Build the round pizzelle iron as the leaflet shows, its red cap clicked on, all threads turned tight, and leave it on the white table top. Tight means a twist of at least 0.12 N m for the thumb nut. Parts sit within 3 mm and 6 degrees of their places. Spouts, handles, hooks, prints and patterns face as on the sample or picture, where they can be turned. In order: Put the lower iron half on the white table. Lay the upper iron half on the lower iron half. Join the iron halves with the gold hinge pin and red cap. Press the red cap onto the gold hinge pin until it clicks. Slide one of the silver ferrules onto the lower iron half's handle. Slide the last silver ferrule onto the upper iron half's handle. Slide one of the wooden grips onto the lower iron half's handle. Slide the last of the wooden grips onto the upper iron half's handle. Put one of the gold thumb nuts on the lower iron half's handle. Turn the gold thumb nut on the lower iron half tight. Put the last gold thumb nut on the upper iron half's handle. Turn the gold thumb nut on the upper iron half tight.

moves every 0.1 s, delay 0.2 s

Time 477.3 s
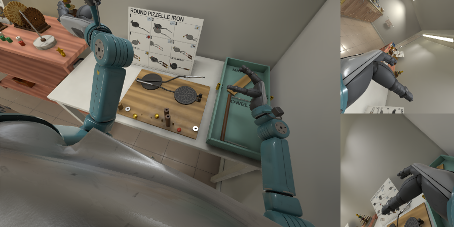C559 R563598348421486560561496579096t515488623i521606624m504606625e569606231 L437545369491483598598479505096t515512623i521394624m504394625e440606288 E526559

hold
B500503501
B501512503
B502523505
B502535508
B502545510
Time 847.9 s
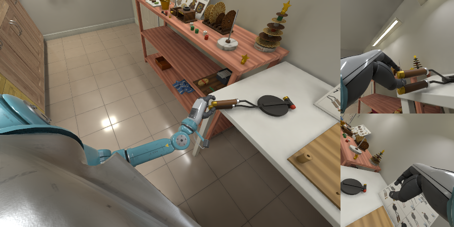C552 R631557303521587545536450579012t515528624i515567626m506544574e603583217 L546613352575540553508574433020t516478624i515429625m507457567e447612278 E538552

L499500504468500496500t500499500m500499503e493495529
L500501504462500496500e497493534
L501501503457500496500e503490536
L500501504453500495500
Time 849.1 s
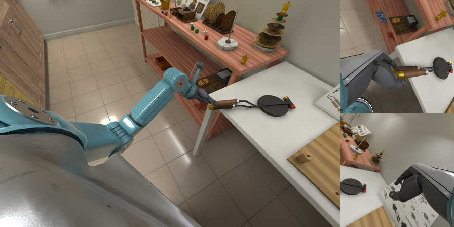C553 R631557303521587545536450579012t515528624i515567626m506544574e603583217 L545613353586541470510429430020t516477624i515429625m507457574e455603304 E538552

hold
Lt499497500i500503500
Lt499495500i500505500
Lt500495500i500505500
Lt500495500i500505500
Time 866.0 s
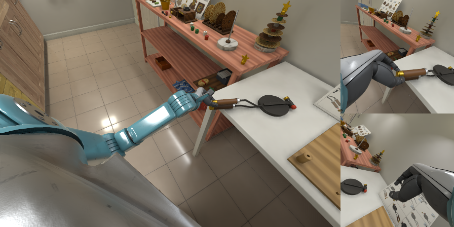C552 R631557303521587545536450579012t515528624i515567626m506544574e603583217 L548613354581558504513488401007t515468624i515437625m506456570e450607296 E538552

L518499505e516497506
L518499504m500500497e515497506
L518500504e515496505
L519500504m500500497e513494509
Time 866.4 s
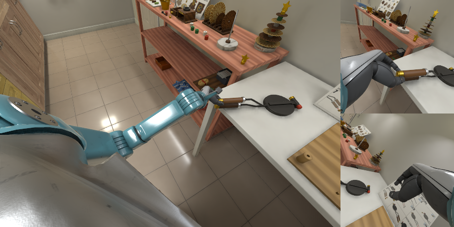C552 R631557303521587545536450579012t515528624i515567626m506544574e603583217 L554613356581558503513488401007t515468624i516437625m507456567e456606298 E538552

L518499504e511492513
L515500505e509494510
L511500503t502480493m500499499e508497505
Le505499501
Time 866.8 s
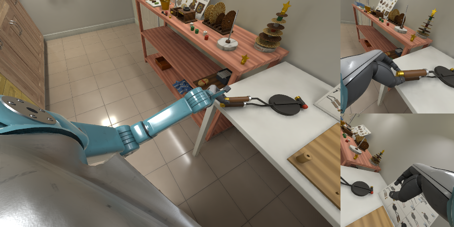C552 R631557303521587545536450579012t515528624i515567626m506544574e603583217 L561613358581558503512488401007t515468624i516437625m507456564e461604301 E538552

L503500500
hold
hold
hold
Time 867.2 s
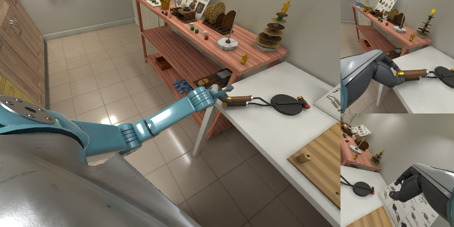C552 R631557303521587545536450579012t515528624i515567626m506544574e603583217 L563613359581558503512488401007t516468624i516437625m507455563e463603303 E538552

L501500502
L501500504
L501500506
L501499506
hold
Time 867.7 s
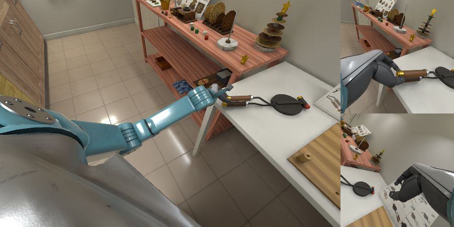C552 R631557303521587545536450579012t515528624i515567626m506544574e603583217 L563613360581558503512488401007t515468624i516437625m507455563e463603303 E538552

hold
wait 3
L502500500t501490497i501511497
Lt499500500i500501500
Lt500501500i500499500
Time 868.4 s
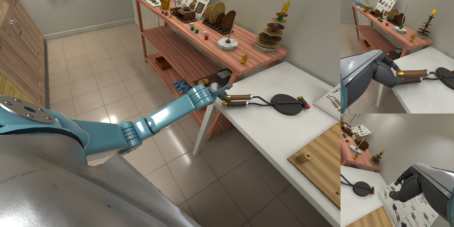C552 R631557303521587545536450579012t515528624i515567626m506544574e603583217 L563613361581558503512488401007t515468624i516437625m507455563e463602304 E538552

L501500500t501501500i501499500
Lt501502500i501499500
Lt501503500i500498500
Lt501509500i500492499m500501504
Lt500508500i499493499m500502507
Lm500502507
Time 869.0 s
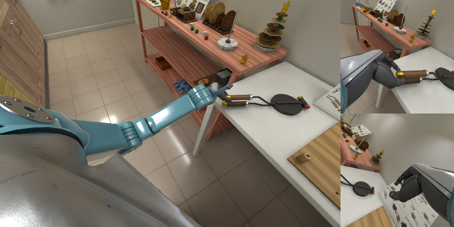C552 R631557303521587545536450579012t515528624i515567626m506544574e603583217 L563613361581558503512489401013t515472624i516433626m507455563e463602304 E538552

Li499499500m500500506
Lm500499505
hold
L496499499
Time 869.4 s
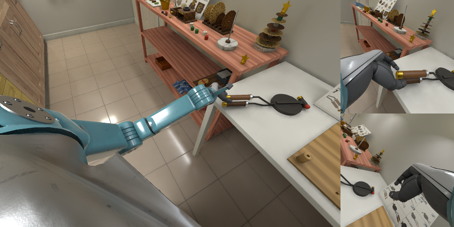C552 R631557303521587545536450579012t515528624i515567626m506544574e603583217 L563613361581558504512489401022t515479624i515427625m507457572e464602304 E538552

L490498499
L481495499
L473492498
L466491497e468502500
